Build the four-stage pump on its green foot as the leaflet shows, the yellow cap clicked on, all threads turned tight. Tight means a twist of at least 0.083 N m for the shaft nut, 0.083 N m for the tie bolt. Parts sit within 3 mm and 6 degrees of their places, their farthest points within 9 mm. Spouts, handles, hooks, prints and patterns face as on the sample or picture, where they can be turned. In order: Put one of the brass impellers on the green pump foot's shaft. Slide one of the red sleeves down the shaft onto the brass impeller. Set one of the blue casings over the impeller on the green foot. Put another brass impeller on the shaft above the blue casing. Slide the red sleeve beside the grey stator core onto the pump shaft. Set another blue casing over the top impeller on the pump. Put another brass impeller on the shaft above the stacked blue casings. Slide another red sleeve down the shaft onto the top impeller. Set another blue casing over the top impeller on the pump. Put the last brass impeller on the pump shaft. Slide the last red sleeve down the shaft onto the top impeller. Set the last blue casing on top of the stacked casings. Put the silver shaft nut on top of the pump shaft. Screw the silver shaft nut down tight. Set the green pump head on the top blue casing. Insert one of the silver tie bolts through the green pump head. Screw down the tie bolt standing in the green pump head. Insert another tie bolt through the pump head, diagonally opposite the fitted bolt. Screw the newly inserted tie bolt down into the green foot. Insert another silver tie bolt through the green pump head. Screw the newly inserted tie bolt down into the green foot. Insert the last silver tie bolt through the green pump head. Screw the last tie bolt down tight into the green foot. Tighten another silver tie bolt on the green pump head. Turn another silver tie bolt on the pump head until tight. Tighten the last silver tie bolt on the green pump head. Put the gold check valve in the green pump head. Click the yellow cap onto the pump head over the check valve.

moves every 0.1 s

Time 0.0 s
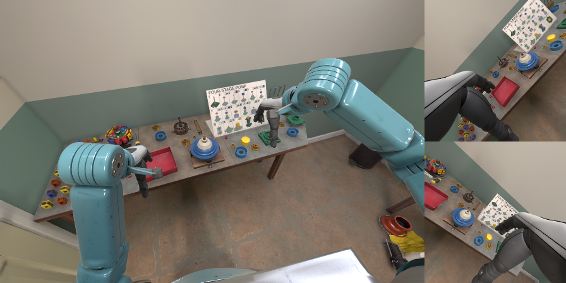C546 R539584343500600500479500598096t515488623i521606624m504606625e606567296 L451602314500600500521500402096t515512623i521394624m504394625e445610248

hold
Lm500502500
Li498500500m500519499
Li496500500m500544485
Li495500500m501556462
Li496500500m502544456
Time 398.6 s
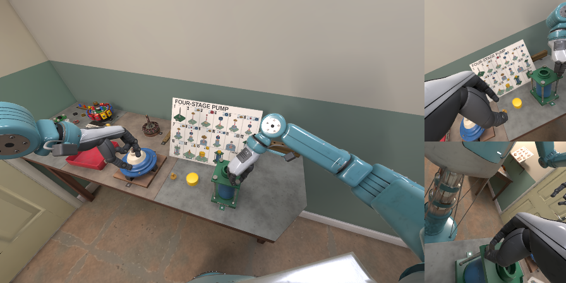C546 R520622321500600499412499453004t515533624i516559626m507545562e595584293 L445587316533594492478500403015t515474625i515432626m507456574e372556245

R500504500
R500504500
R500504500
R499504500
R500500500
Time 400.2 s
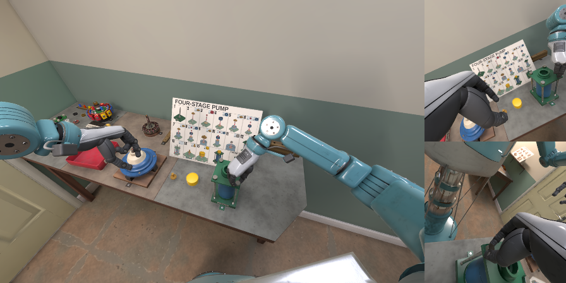C546 R520624321500600499412499453004t516533625i516559625m507545562e595584293 L445587316533594493478500403015t515474625i515432626m507456574e372556246

hold
hold
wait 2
R500501499501507500500
R501501498502515500500
R501501498501519500500
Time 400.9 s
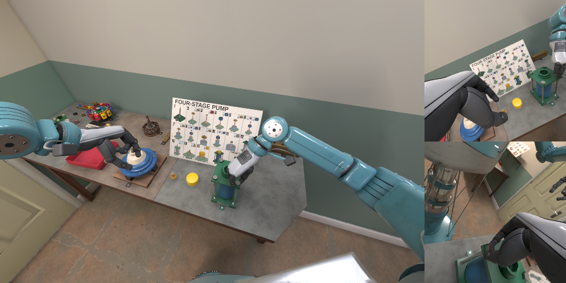C546 R521624321500600500407500463004t515533624i516559625m507545562e597584291 L445587316533594492478500403015t515474625i515432626m507456574e372556245

R501501498500521500500
R501501499500527500500
R500501499500532500500
R500501499500529500500
R500501499500523500500t502509497i501492497
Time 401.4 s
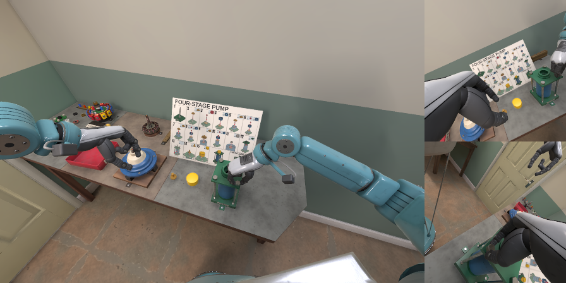C546 R521624321500600501400500509004t514533624i516559625m507545562e604585284 L445586316533594492478500403015t515474625i515432626m507456574e372556245

R500501499500513500500t501503499i500497499
Rt500499500i500501500
Ri500501500
Rt501498500i500502500
Rt501498500i500502500
Rt501494500i500506500m500500502
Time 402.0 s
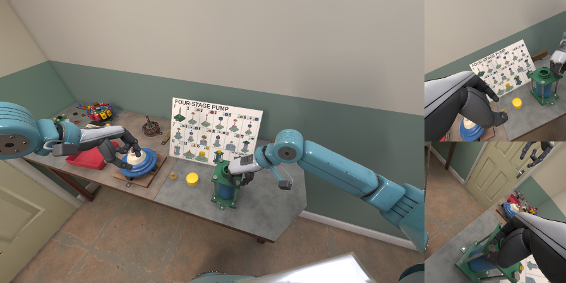C546 R521624321500600501402500520008t514530624i516561625m507545562e605585282 L445587316533594492478500403015t515474625i515432626m507456574e372556245

Rt501490500i500514500
Rt501486500i500522500m500499507
Rt501483500i500528499m500498508
Rt500482500i500530497m500499508
Rt500481500i500530495m500500505
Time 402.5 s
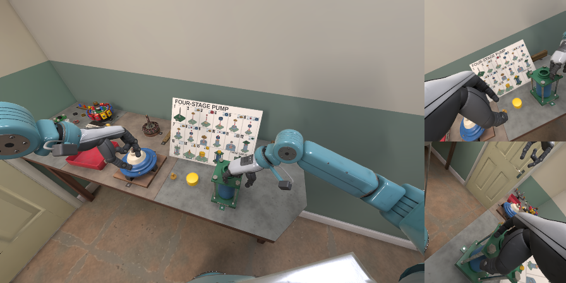C546 R521624321500600500402500520040t515511625i516590624m507543571e605585282 L445586316533594492478500403015t515474625i515432626m507456574e372556245

R500500500t500484500i500512500m500500503
Ri500500502
Ri500492503
hold
R501500500
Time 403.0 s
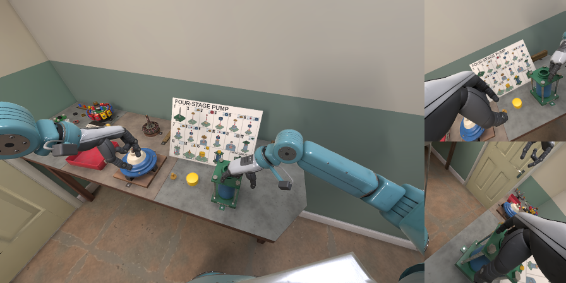C546 R521624321500600501402500520061t515495625i516599625m507543574e605585282 L445586316533594492478500403015t515474625i515432626m507456574e372556245

R505499498
R510498497
R513498497
R514499498
R513500497
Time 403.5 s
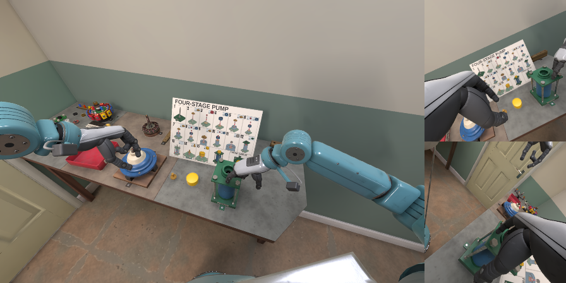C546 R526624320500600501402500520061t515495625i516599625m507543574e610582279 L445586316533594493478500403015t515474625i515432626m507456574e372556245

R513501498
R512501500
R512502503
R510501505
R509501505i499498501
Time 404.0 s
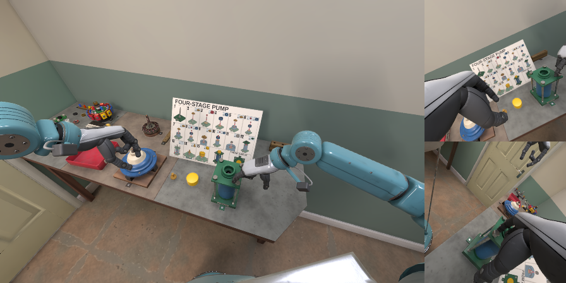C546 R531624320500600501402500520062t515495625i516602624m507543574e614579277 L445587316533594492478500403015t515474625i515432626m507456574e372556245

R509501502i499495502
R510500499i499493502
R509501496
R507501493i502492503
R504501490i503495502
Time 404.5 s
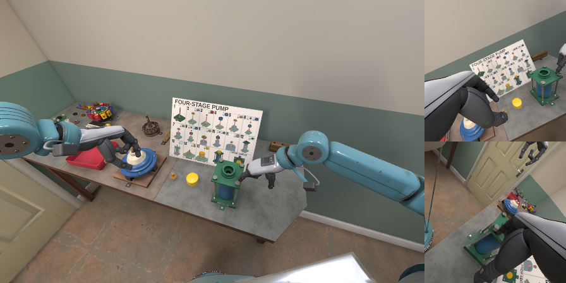C546 R536624320500600501402500521060t515495625i512598625m507543574e617576275 L445587316533594492478500403015t515474625i515432626m507456574e372556245

R501501488
R498501488i504499500
R496500492i502501500
R493500495i500503499
R491501497i499504499
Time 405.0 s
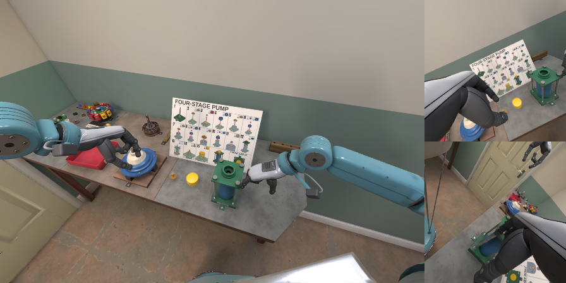C546 R535624316500600501402500520057t515495625i516592627m507543574e618576273 L445586316533594492478500403015t515474625i515432626m507456574e372556245

R490500499i499507498
R490500501i500511498
R490501504i500514497
R491501506i500519496
R493502508i500524495
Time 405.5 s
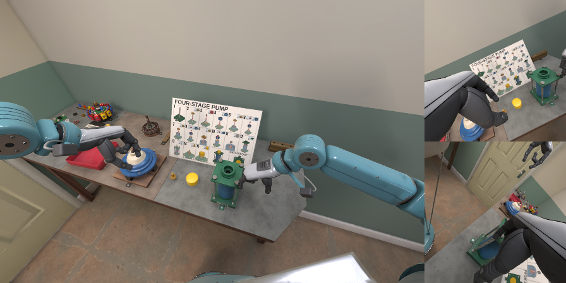C546 R532624317500600501402500520052t515495625i516582627m507543574e615578275 L445586316533594493478500403015t515474625i515432626m507456574e372556246

R495502510i499528494
R497502512500501500500i498533493
R499502513i497536491
R501502513i497539490
R502502512i494541487
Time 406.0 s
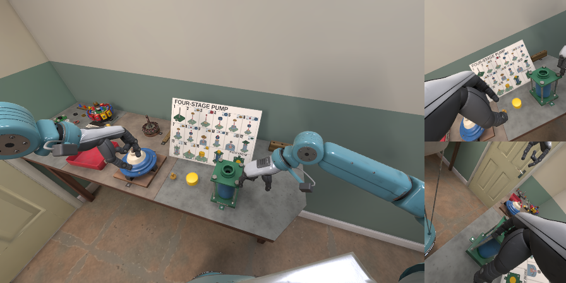C546 R533624319501600499402501519053t515495625i519584628m507543574e614578277 L445586316533594493478500403015t515474625i515432626m507456574e371556246

R502501509i493542486
R502501506i492541484
R501500503i494540483
R500500501i493537483
R497499498i492533484
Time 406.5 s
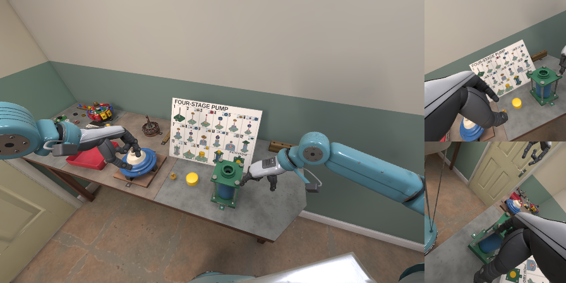C546 R537625319501600499402501519060t515495625i517597626m507543574e617576275 L445586316533594493478500403015t515474625i515432626m507456574e371556246

R495498496
R491497495
R488497495
R485497496i500526487
R482497497i501526487
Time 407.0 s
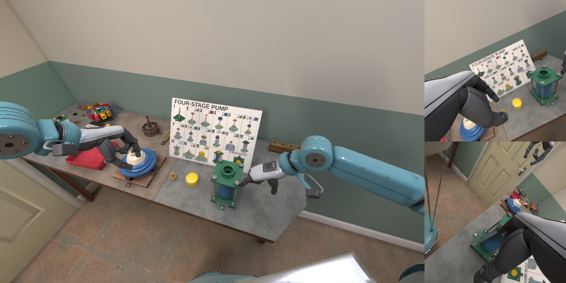C546 R536625316502600500402502522061t515495625i511600625m507543574e618575273 L445586316533594492478500403015t515474625i515432626m507456574e371556245

R481497498i502527487
R481498500i502530487
R482499503i503533487
R484500505i503537486
R486501507i504541484
